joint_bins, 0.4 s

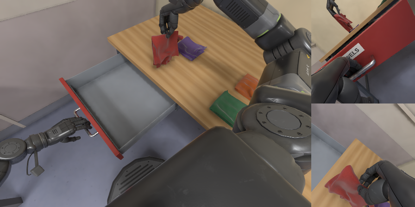R joints 73 75 -47 108 77 -79 22, 486 -383 962, -6 -1 -100, 99 14 -6, 0, tips 17 44 121, 21 59 125, 4 57 125, -13 53 122, -27 54 109. L joints 37 45 -56 92 112 -43 -77, 425 92 672, 6 -42 -91, -13 90 -42, 56, tips 15 -11 124, 21 -83 126, 4 -82 125, -13 -83 122, -27 -85 109. Torso joints 213. Base. Head -34 54. Camera 110 -42 1282, 38 -33 -87, -56 -83 7

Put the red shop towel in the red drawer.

128 128 128 128 128 128 128 0 128 128 128 128 128 128 128 128 128 128 128 128 128 128 128 128 128 128 128 128 128 128 150 128 128 128 128 128 128 128 128 128 128 128 128 128 128 128 128 128 128 128 128 128
